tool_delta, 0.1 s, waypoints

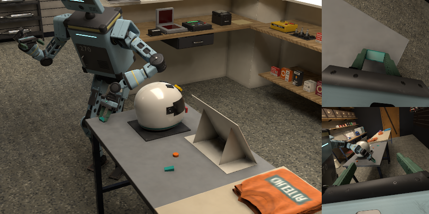R -842 757 2606, 69 7 -72, -72 2 -69, 110. L -357 1121 2246, -37 85 -36, -70 0 72, 47. Base. Camera 1139, 0 42 91, 100 0 0

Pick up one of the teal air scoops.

R500499500500500500500 L518500470500500499486 B500500500
